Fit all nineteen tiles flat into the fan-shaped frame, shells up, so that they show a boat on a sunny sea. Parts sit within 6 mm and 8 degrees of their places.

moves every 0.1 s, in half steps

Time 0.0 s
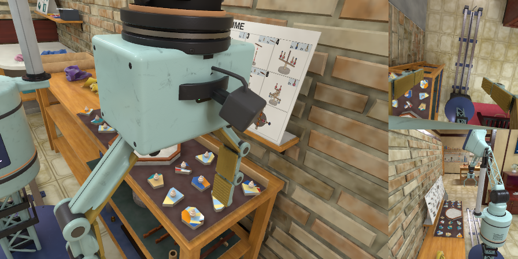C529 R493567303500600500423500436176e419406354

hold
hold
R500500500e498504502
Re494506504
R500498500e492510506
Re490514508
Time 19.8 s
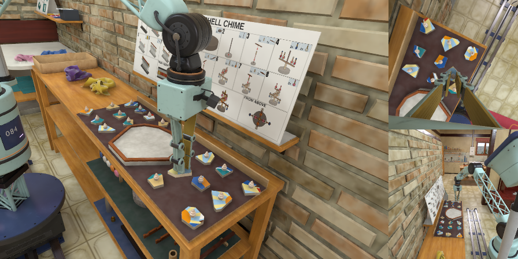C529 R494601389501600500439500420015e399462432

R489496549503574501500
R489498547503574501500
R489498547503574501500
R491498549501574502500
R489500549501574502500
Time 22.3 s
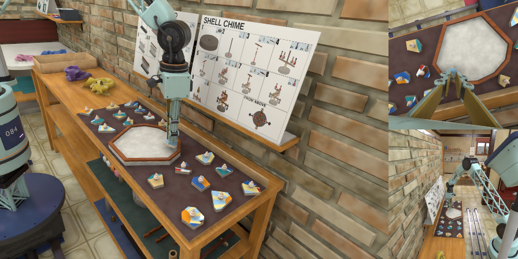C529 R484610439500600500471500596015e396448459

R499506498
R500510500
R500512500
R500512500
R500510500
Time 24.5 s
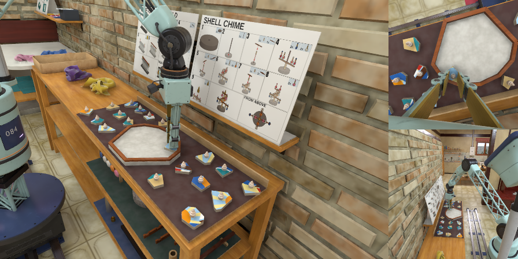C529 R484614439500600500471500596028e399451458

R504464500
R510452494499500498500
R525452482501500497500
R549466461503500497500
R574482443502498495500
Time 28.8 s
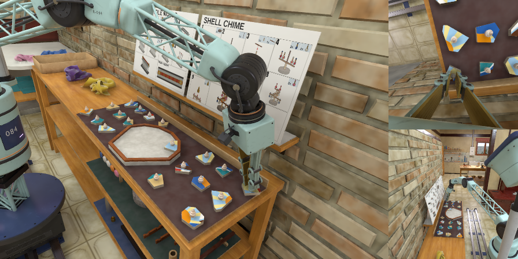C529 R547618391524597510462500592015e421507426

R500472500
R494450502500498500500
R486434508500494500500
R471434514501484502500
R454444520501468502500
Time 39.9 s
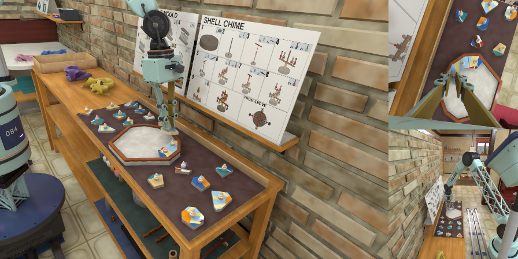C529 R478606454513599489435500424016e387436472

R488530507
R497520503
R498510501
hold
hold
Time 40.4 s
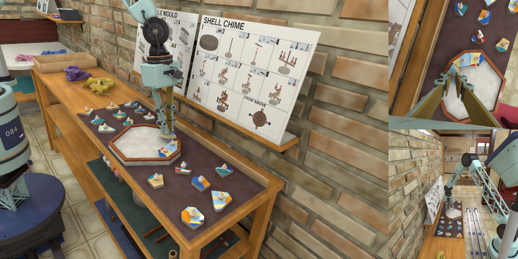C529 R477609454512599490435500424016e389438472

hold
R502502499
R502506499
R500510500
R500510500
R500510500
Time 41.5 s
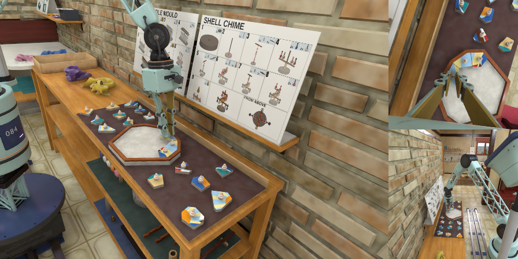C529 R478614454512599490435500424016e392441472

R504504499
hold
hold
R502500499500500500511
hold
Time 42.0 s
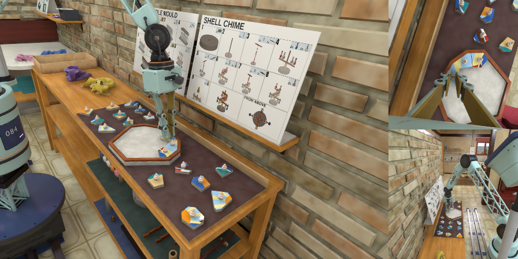C529 R479614454512599490435500424016e392442472

hold
hold
hold
R498486501
R500470500
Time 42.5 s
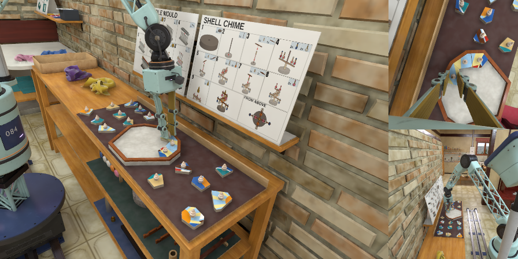C529 R479614454512599490435500424027e392441472

R507456495500498500500
R518452486500494500500
R538460466500480500500
R562476445500464500500
R574494436501454502500
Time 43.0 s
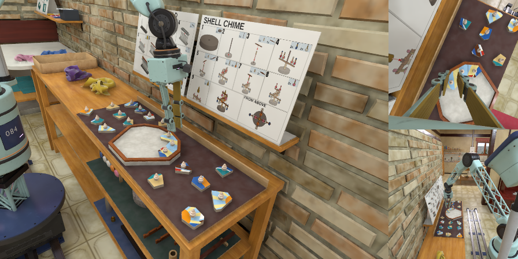C529 R487603447513599491447500415027e390440468

R576498436502448499500
R575502434501446497500
R575504434499444496500
R577504435499442496500
R580502432500442496500
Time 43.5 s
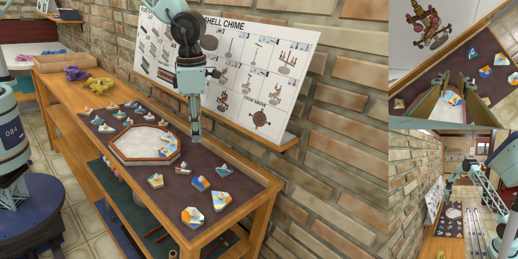C529 R508602429514599500497500400027e400454454

R583502428500440496500
R580508432500438496500
R571520440500436494500
R554530453500444494500
R533530474500460494500
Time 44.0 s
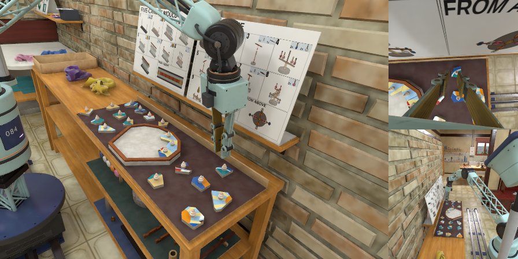C529 R527605413511599509553502415027e413478440

R516526487498476494500
R505516496
R502512499
R501504502499500498500
hold
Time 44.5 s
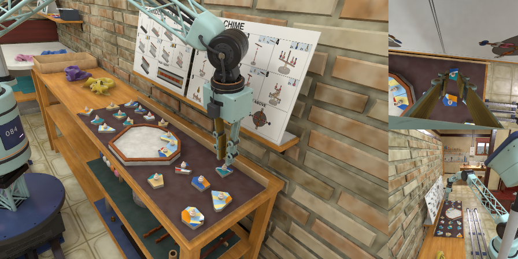C529 R529609411512599510562500421027e415483438

R500500500
hold
R500506500
R500514500
R500524500
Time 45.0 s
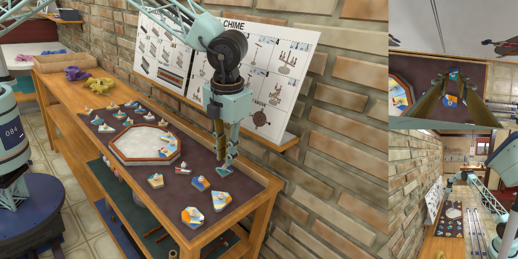C529 R529611411512599510562500421027e415483438

R500530500
R500528500
R500522500
R500516500
R500512500
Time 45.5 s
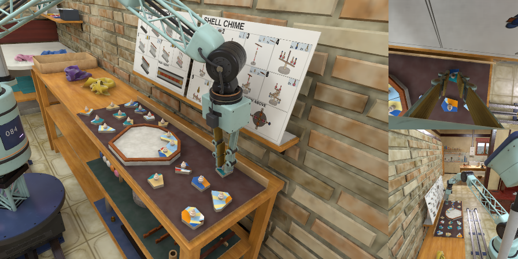C529 R529617411512599510562500421027e417486438

R500508500
hold
hold
hold
R500500500500500500473
hold
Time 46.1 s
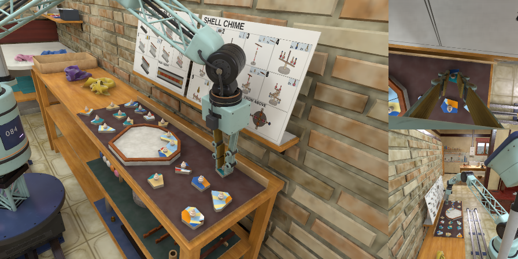C529 R529618411512599510562500421027e417486438

hold
hold
hold
hold
R500492500
R500476500
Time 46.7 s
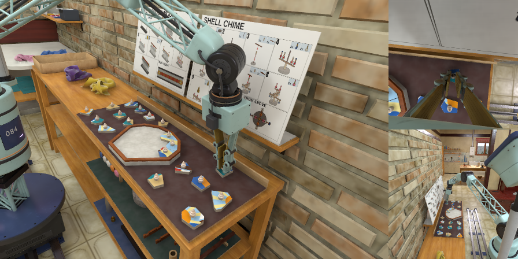C529 R529618411512599510562500421015e417486438

R494452502500502500500
R483432505500504500500
R462426507500510500500
R436442512501520502500
R409464519501528504500
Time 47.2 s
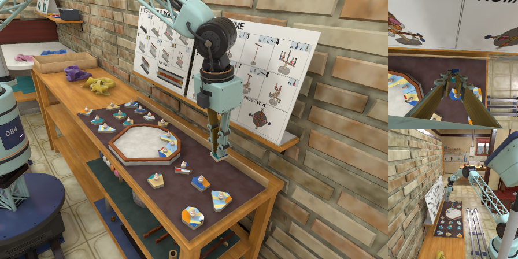C529 R523603412514599509556499417015e408469441

R389484523501534504500
R377494525501536504500
R373498527502536506500
R375498526501534508500
R375502526501532508500
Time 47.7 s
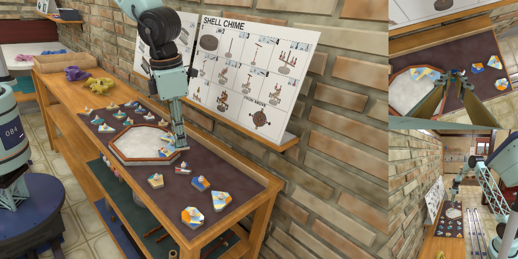C529 R488600419519598503523499403015e387442447

R387510523501528508500
R410524518503518507500
R442536512503508507500
R470538505
R490530502
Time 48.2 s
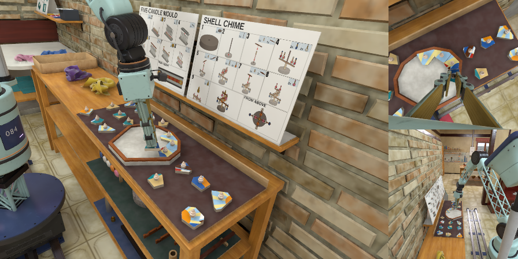C529 R467606424517599502508500400015e379435449

R498520501
R500508500
hold
R500502500
hold
hold
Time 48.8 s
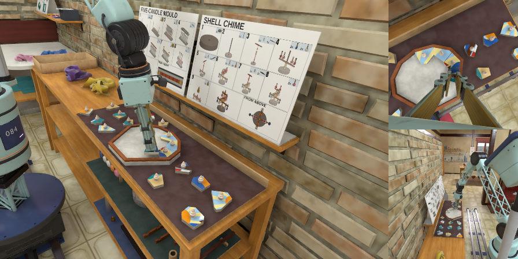C529 R466610424516599502508501400015e381437448

R500502500
R500506500
R500510500
R500510500
R500510500
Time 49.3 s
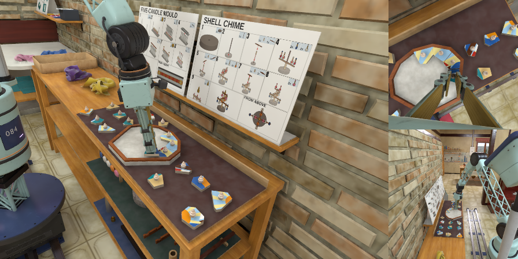C529 R467612424516599502508501400015e382437448

R500510500
R500510500
R501510497
R505508496
hold
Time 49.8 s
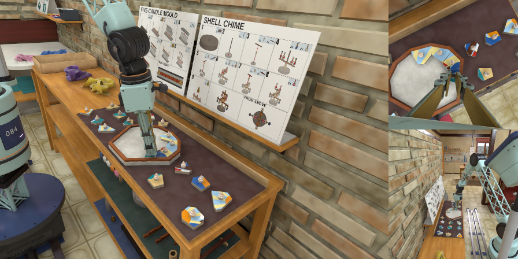C529 R467614424516599502508501400015e384439447

R502500499
hold
hold
R502502499500500500512
hold
hold
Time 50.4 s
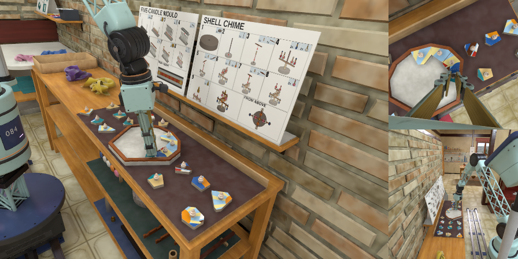C529 R467614423516599502508501400018e384439447

hold
R500498500
R500484500
R499466498
R510452492500496500500
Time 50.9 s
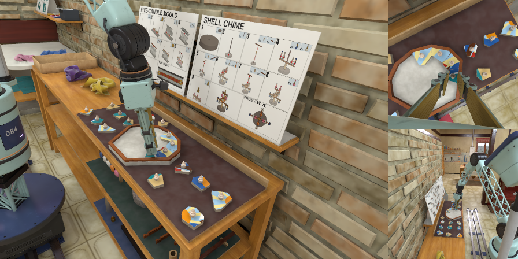C529 R467611423516599502508501400028e382437448

R522452480499492503500
R550466459500478504500
R578480437500460504500
R598496421498446505500
R603500418498436505500
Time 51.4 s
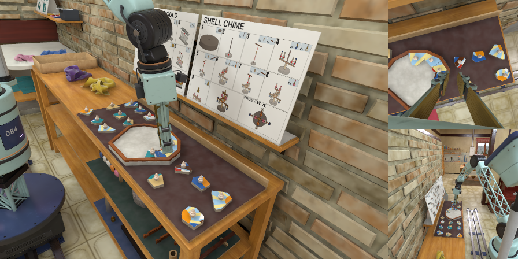C529 R483602410511599505536501407028e388445441

R601504419495436504500
R596506423494438502500
R590504430494442500500
R587504431493446498500
R582506435493446498500
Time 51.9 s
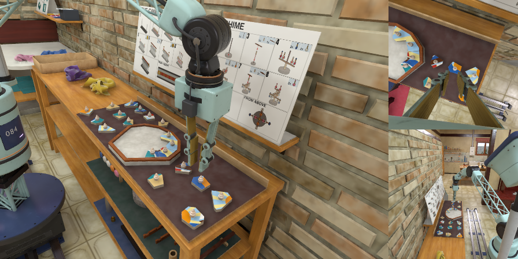C529 R508602390502600506581502442028e407474429

R575516440491444499500
R569528447490444497500
R552532462492454497500
R528534478494468496500
R512526491494482496500
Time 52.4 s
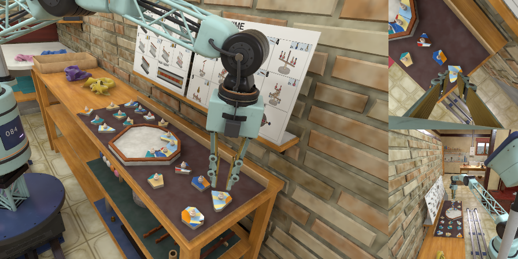C529 R523608378499600502598502483028e418501424

R505516496
hold
R500504500499500498500
hold
hold
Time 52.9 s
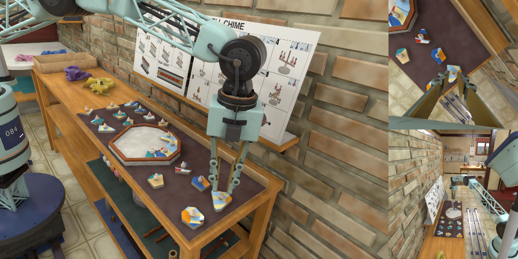C529 R524610378500600500599500486028e418501424

R500510500
R500520500
R500530500
R500530500
R502526499
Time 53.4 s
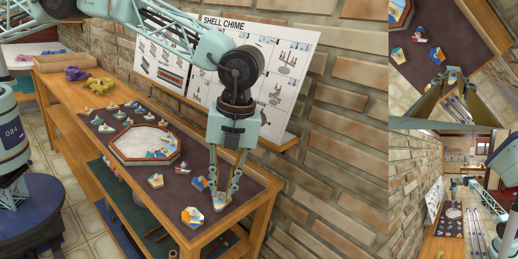C529 R524615378500600500599500486028e419503424

R502518499
R500512500
R500508500
hold
hold
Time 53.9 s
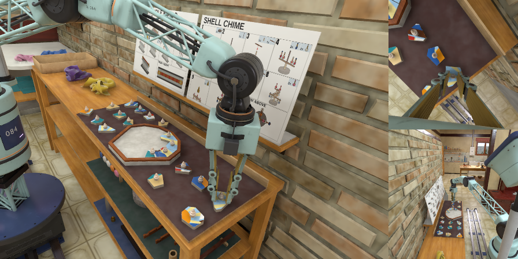C529 R524619378500600500599500486028e419504424

hold
R500500500500500500472
hold
hold
hold
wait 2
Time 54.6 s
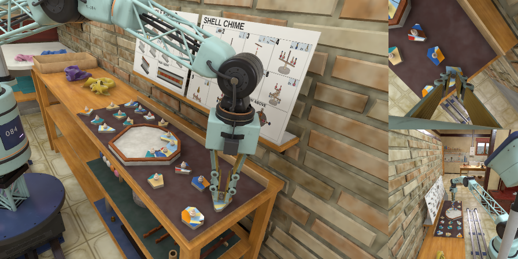C529 R524619378500600500599500486016e419504424

R500490500
R498474501
R496450506500502500500
R490428517500506500500
R476426537500518500500
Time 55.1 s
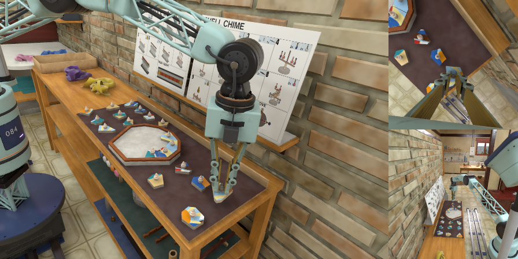C529 R523609380501600500599499484015e417497425

R462444560501536502500
R451468577501554502500
R447486583501566504500
R447494583501572504500
R450498580503572503500
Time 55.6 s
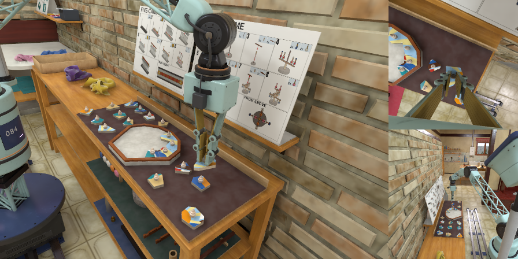C529 R510601399502600499577498436015e407469438

R451498577503570503500
R450498576503570503500
R451500577503572503500
R451498577503572503500
R452498579503572503500
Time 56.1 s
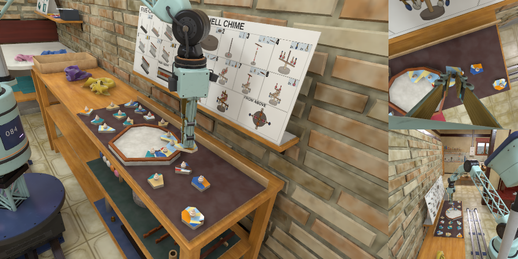C529 R496601421502600499518499402015e399454450

R451498577503570503500
R451498577503570503500
R452498575503570503500
R451500577503570503500
R445500584503566503500
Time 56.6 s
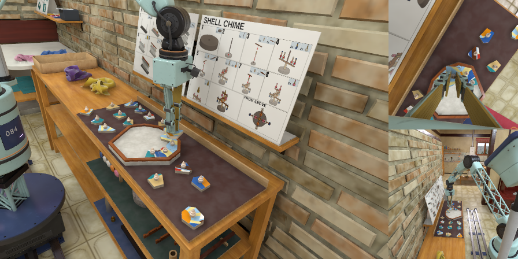C529 R484601440502600499458500409015e391442462

R441500594503560503500
R445510589503544503500
R453526572503526503500
R469538547503512503500
R485536523
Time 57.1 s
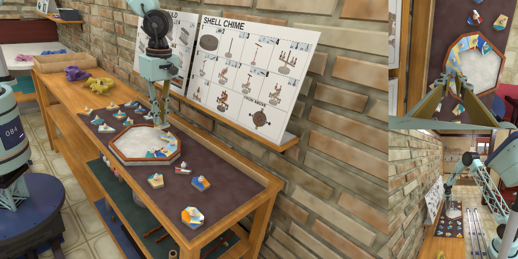C529 R470605462501600499424500435015e387436473

R497526508
R501516502
R500506500
R500502500
hold
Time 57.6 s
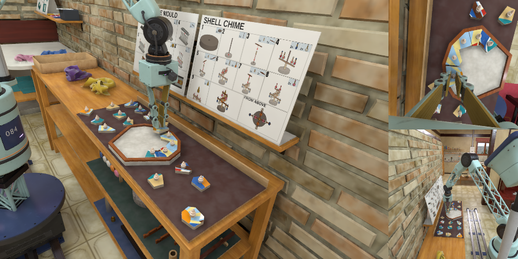C529 R469610464500600500424500435015e389439473

hold
R500502500
R500506500
R500508500
R500510500
R500510500
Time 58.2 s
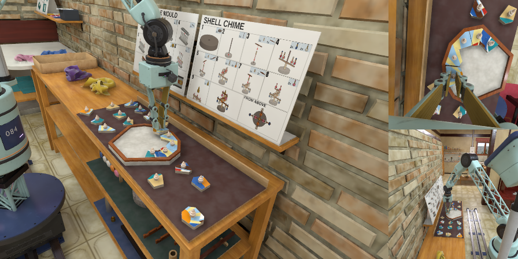C529 R469612464500600500424500435015e390439473

R500510500
R501510502
R504510500
R504508500
R504504500
